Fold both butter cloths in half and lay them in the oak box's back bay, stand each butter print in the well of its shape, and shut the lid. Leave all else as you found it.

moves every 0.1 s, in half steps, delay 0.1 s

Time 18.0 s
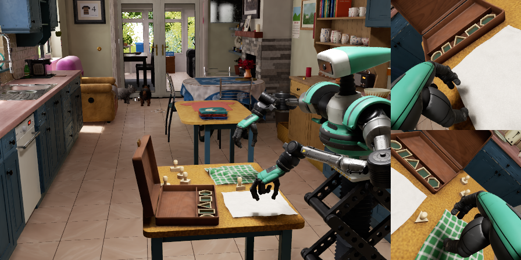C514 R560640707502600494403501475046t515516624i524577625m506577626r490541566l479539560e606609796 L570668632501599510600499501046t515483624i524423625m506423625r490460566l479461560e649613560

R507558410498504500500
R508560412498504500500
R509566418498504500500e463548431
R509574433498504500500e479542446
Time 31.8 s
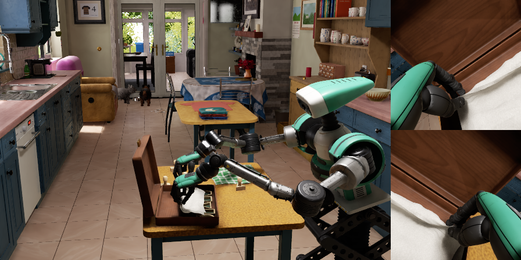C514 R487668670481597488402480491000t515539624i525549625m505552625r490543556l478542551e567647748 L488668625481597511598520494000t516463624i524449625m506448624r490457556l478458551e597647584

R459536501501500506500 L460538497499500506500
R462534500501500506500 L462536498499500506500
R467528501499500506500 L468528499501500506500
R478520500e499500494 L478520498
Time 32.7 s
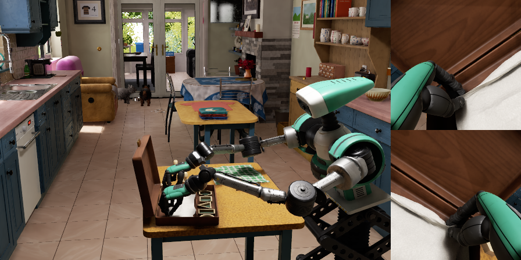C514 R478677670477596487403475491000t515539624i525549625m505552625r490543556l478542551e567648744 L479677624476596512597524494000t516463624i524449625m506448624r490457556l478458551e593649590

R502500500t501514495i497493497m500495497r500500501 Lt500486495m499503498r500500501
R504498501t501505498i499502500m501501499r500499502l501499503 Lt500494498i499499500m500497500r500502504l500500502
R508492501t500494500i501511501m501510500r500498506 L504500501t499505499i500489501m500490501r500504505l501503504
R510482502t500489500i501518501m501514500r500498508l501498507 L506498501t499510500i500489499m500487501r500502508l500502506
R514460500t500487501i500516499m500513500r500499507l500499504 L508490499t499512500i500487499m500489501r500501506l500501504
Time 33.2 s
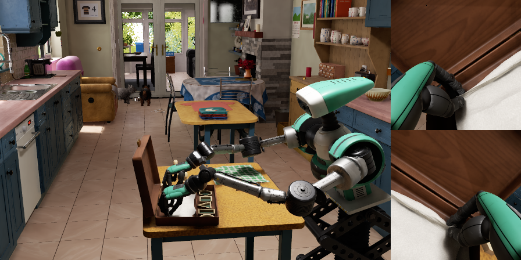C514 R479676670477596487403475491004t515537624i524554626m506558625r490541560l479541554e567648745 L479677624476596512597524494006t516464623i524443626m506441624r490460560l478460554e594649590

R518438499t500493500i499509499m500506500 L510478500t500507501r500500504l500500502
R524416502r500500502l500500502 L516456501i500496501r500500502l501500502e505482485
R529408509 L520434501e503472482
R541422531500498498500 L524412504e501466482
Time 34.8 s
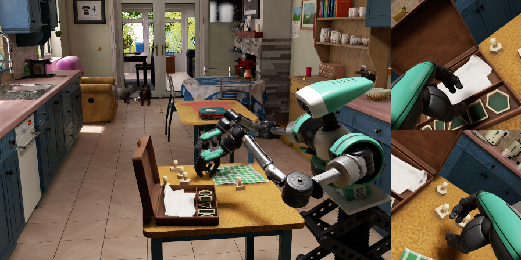C514 R517654724490599488402488484024t515527624i524567625m506567625r490540566l478539559e599638799 L518654667486599509599514504024t515473625i524434626m506434625r490460566l479460560e588642596

R555504594501496492500 L566504592501494492500
R557504595501496492500 L566504592499494492500e475490565
R557504595501496492500 L566502592499496492500e476466561
R555504594501496492500 L568502592501496492500e479442555
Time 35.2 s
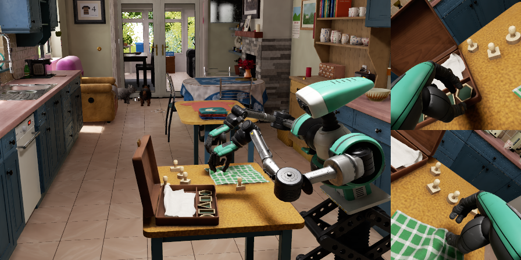C514 R528655741495599489402493482024t515527624i524567625m506567625r490540566l478539559e617628807 L530655684490599509599509507024t515473625i524434626m506434625r490460566l479460560e585641605

R554512592501496492500 L568504592501494492500e480430558
R547532583501498494500 L566504590501494492500e485426564
R537550569501498494500 L562510589501494492500e493434570
R523550542 L556528580501496494500e499450569
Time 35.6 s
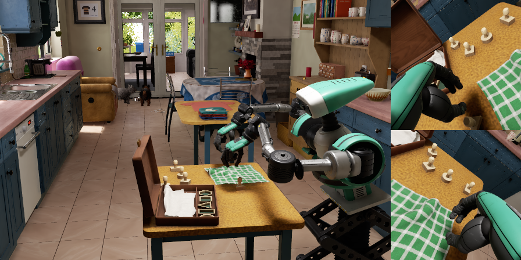C514 R540660762500599489402498479024t515527624i524567625m506567625r490540566l478539559e642612808 L547656706495599509599503512024t515473625i524434626m506434625r490460566l479460560e580624622

R509542518 L548550567501498494500e503462557
R502524502 L530552539e503474533
L512542516e501490516
R500500498502500500500 L504524503
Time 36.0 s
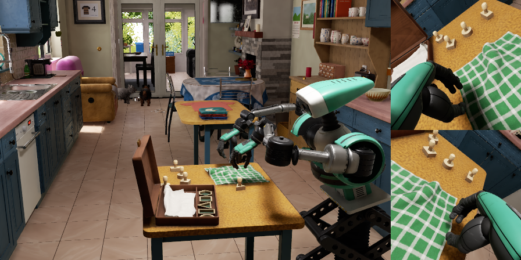C514 R542668766502599489402500478024t515527624i524567625m506567625r490540566l478539559e644611808 L555665717498600509599500514024t515473625i524434626m506434625r490460566l479460560e581619630

hold
L500498500500500500500
L500498500
R500502500t500496500i500504500m500503500 L500502500t500502500i500498500m500497500
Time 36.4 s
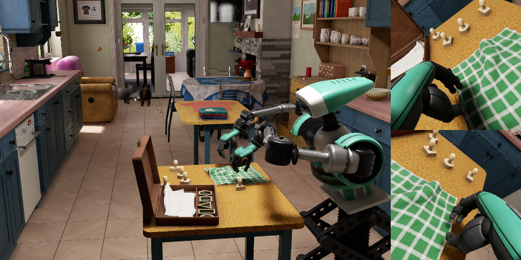C514 R542667766502600490402499479024t515527624i524567625m506567625r490540566l478539559e644611808 L555667718498600509599500514024t515473625i524434626m506434625r490460566l479460560e581619630

R503512496500496500500t500491500i500509500m500509500 L504512501t500507500i500492500m500492500
R507526495500494500500t500490500i500510500m500510500 L506526503500504500500t500510500i500489500m500489500
R509542493500492500500 L509542506502506500500
R510552491500492498500 L507552505502506500500
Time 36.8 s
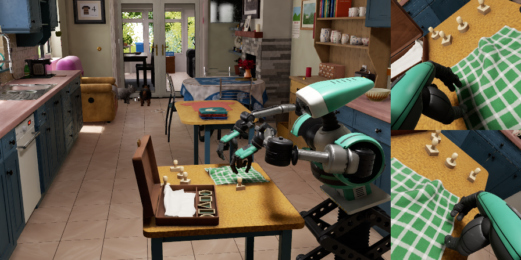C514 R543671765502600490403500476042t515519624i524576625m506576625r490540566l478539559e644611808 L556671718499600509599500512041t515481625i524425626m506425625r490460566l479460560e580622630

R505548493500494498500 L506546503
R502536498 L502536500
R500522500 L502522500
R502512498 L502512500
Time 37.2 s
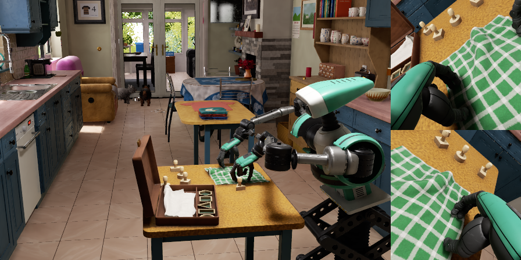C514 R544681764503599490404501472046t515517624i524577625m506577625r490540566l478539559e642612808 L557680719499599510599500510046t515483625i524423626m506423625r490460566l479460560e580626630

R500508498 L502510500
R500508500 L500508500t500501500
R500508500m500501501
Rt500500501 Lt500502500m500501501
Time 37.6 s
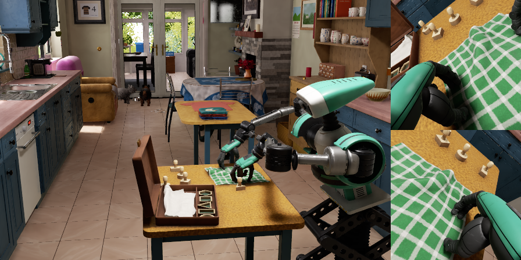C514 R544681764502600491404500472046t515516624i524577625m506576624r490540566l478539559e642612808 L557680719498599511599500510045t515483624i524423626m506422625r490460566l479460560e580626630

hold
Rm500502502
Rt500503500i500497500m500499501 Lt500498500i500504500m500502501
Rt500505500i500495500m500496501 Lt500495500i500506499m500505500
Ri500495500m500496500 Li500506500
R502508502t500505500i500495500m500495500 L500506500i500506500m500505500
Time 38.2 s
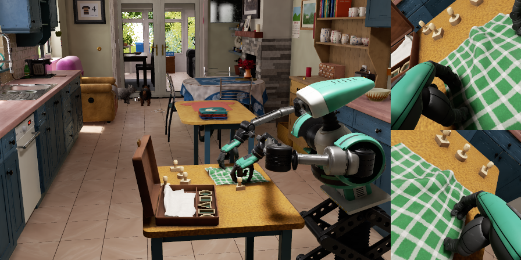C514 R544681764502600491404500472039t515519625i524573625m506574625r490540566l478539559e642612808 L557680719498599510599501510039t515481624i524428625m506426625r490460566l479460560e580626630

Rt500505500i500495500m500496500 Lt500496500m500504500
R500506502t500505500i500495500m500496501 Lt500496500i500506500m500504500
Rt500506500i500495500m500496501 Lt500496500i500506500m500504501
Rt500506499i500495500m500496500 Lt500495500i499506500m500504501
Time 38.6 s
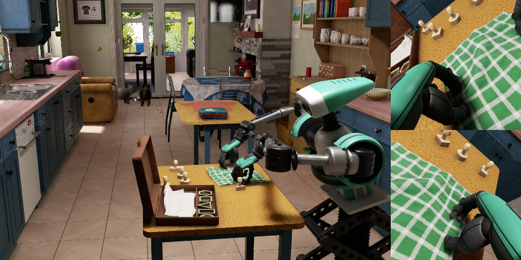C514 R544681764503600491404500472031t515522625i524568625m506569625r490540566l478539559e642612808 L557680719499599510599500510032t515479624i524434626m506430625r490460566l479460560e580626630

R500508500t500506499i500495500m500495500 Lt500495500i499506500m500504501
Rt500506500i500495500m500496500 Lt500495500i500506500m500505500
Ri500495500m500496501 Lt500495500i500506500m500505500
Rt500504500i500495500m500496501 Lt499495500i500506500m500505500
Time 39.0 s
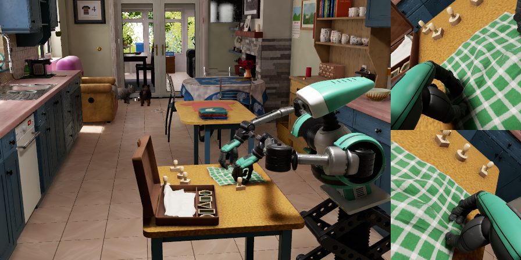C514 R544681764503600491404500472019t515528625i524561626m506564625r490540566l478539559e642612808 L557680719498599510599501510019t516474625i524442626m506436625r490460566l479460560e580626630

Rt500506500i500495500m500496501 Lt499495500i500506500m500504501
Rt500506500i500494500m500496501 Lt499494500i500506500m500504501
Rt499506500i500494500m500496501 L500508500t500494500i500507499m500505500
Rt499506499i500494499m500495500 Lt500494500i500506498m500505500
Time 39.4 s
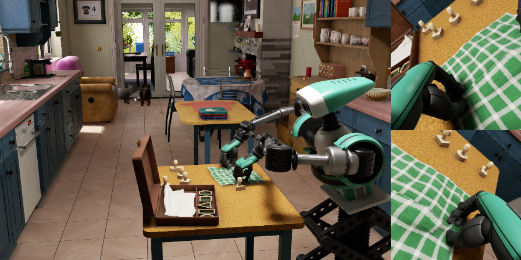C514 R544681764502600491404500472007t516534625i524554626m506557625r490540566l478539559e642612808 L557680719498599511599501510007t515468625i524449626m506442625r490460566l479460560e580626630

Rt499506499i500494499m500495500 L500506500t500494499m500505500
Rt500507499i499494499m500495500 Lt500498499m500505500
Rt500502499m500498500 Lm500506500
Rt500509498m500497499 Lt500491498i499501500m499502499l500500499
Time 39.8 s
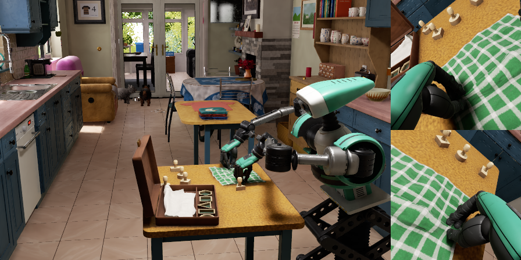C514 R544681764502600491404500472004t515534625i525552626m506554626r490540566l478539559e642612808 L557680719498599510599501510004t516468625i524452625m507446625r490460566l479460560e580626630

Rt501515495i497493497m499494497r500500497l500500498 Lt500485496i498503499m499503498r500500498l500500498
Rt501520494i497491497m499493497l501500497 Lt500481495i497506498m499504497r500500497l501500497
R502508502r500500497 L500506500t500485495r500500497
Rr500500497l501501498 Lr500500497l501499498
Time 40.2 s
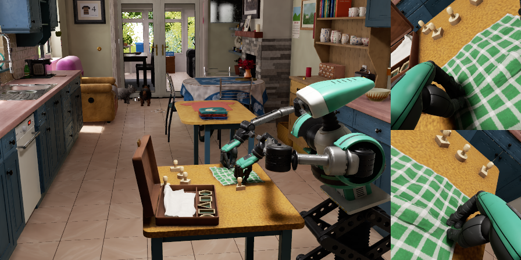C514 R544681764503600490404500472002t516535625i524552626m506554625r490540563l479539557e642612808 L557680719498599510599500510000t516462624i524449626m506448624r490460563l479460557e580626630

Rr500500497l501500498 L498506500t500486495i498509497m500505498r500500497l501500498
Rr500500497l500500498 Ll500500498
Rm500492497r500500497l500500498 Lr500500497l500500498
Rl500500498 Ll500500498
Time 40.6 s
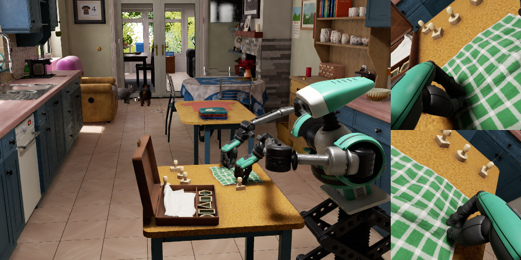C514 R544681764503600490404500472002t516535625i525551626m506554625r490540560l479540554e642612808 L557680719499599511599500510000t516462624i525450626m506448624r490460560l479460555e580626630

Rr500501498l500501498 Lt500485495r500499497l500499498
R502500502l500501498 L498498500l500499498
R502486502i497490496r499501498 L498484500l500499498
R500468502500500500500t501518494r499501499l500501499 L498466500r500499499
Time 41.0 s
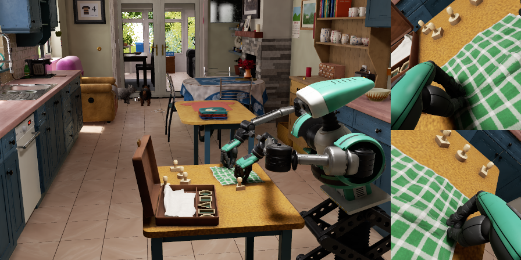C514 R544680764503599490404500472000t516537625i524550626m507553625r491541558l479541552e642612808 L557680719499599510599500510000t516462624i525450626m506448624r490459557l479459552e580626630

R500450500l500501499 L500448500l500499499
R502444500r500502499 L502444500r499499499
R502450500m499494497 L500450500r499499499
R500466500 L500466500r499498499
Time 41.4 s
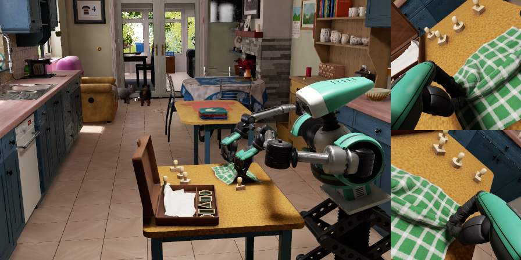C514 R544669764503600490404500472000t516540624i524547624m506552625r490543556l478542551e644611807 L557669719499599510599500510000t516462624i525450626m506448624r490458556l478458551e580622630

R500484500 L500484500
hold
Li496509496
hold
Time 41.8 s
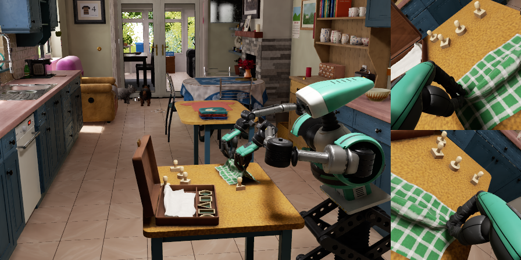C514 R544667764503600490404500472000t516541624i524547624m506552625r490543556l478542551e645611807 L557667719499599510599500510000t516461624i525450626m506448624r490457556l478458551e581621630

Lm500505498
hold
hold
L499500494
L498500486e500494486
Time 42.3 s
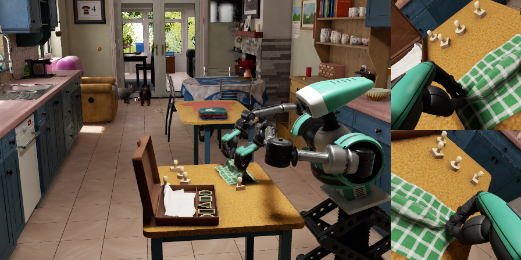C514 R544667764503600490404500472000t516541624i524547625m506552625r490543556l478542551e645611807 L557667719499599510599500510000t516461624i524449626m507449624r490457556l478458551e580621630

L498500486
hold
hold
hold
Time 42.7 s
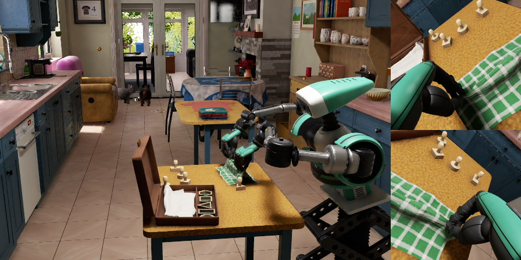C514 R544667764503599490404500472000t515541624i524547625m506552625r490543556l478542551e645611807 L556667717499599510599500510000t516461624i524448626m507449624r490457556l478458551e581620628

Lt501487495i498510496m499504498
Lt500496498i500501499m500497500r500502502l500501501
Lt500509500i500489500m500486501r500501504l501502505
Lt499516500i500481500m500481501r500502509
Lt499517501i499483500m500484501l500501504
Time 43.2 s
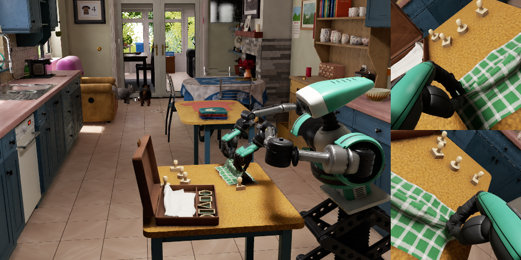C514 R544667764503600490404500472000t515541624i524547625m506552625r490543556l478542551e645611807 L557667717499599510599500510015t516468624i524439626m506436625r490459560l478460555e581620628

Lt499510500i499489499
Lm500498500r500500502l500500502
Lt500501500i500499500
Ll501500502
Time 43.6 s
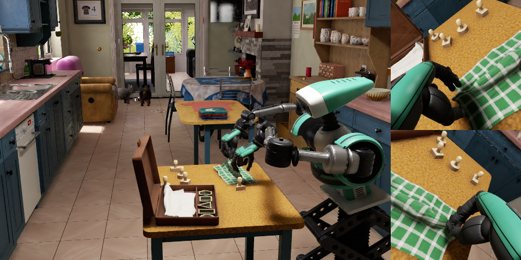C514 R544667764503600490404500472000t515541624i524547625m506552625r490543556l478542551e645611807 L557667717499599510599500510034t515478624i523429625m506429625r490459565l478460558e581620628

hold
hold
Ll500501501
L502496500
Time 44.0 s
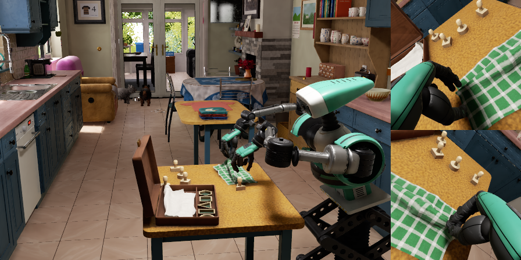C514 R544667764503600490404500472000t515541624i524547625m506552625r490543556l478542551e645611807 L556667717499599510599500510034t515478624i524429626m506429625r490459566l478460559e581620628

L502484500e504472503
L502470500l501500500e506458501
L500458500
L491456494500502500500e501492492
